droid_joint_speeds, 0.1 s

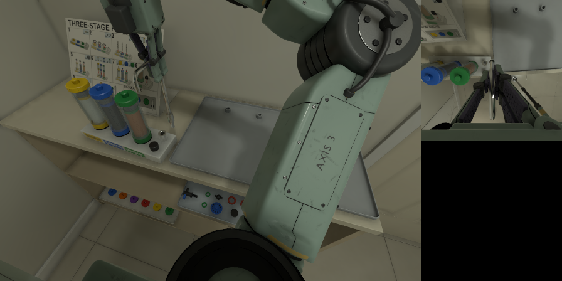R joints 20 124 -63 96 -60 109 92, 562 263 1125, 14 -2 -99, -6 -100 1, 9. Torso joints 601. Base. Head 18 49. Camera 230 24 1328, 62 20 -75, 31 -95 0

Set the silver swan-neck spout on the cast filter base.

[-0.21, -0.07, -0.10, 0.03, -0.09, -0.05, 0.16, 1.00, 0.007, 0.000, 0.000, 0.00, 0.00, 0.00]
